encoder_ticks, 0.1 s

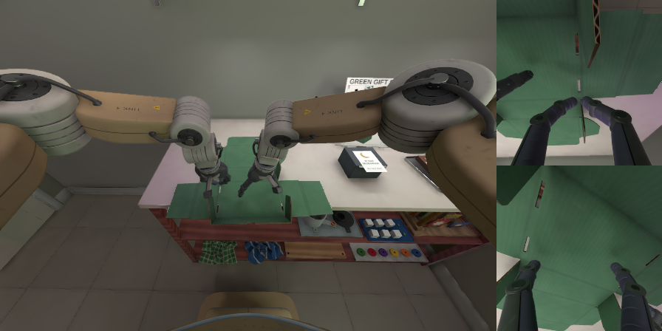R joints 106 -4 -119 76 -54 10 56, 469 -26 838, 18 14 -97, -47 88 3, 113, tips 0 -70 148, 0 60 151. L joints 103 7 -107 90 -72 -10 84, 477 108 858, 34 1 -94, -3 100 0, 5, tips 0 11 146, 0 -10 147. Torso joints 442. Base. Head 0 45. Camera 110 1 1313, 70 0 -71, 0 -100 0
3249,2000,694,2913,1433,2163,2685,113,0,-70,148,0,60,151,3215,2130,827,3074,1228,1935,3009,5,0,11,146,0,-10,147,442,0,0,2048,2048,2561

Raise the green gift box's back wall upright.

3304,2043,755,2933,1374,2244,2729,126,0,-74,146,0,71,147,3215,2130,827,3076,1228,1935,3010,5,0,11,146,0,-11,147,442,0,0,2048,2049,2561
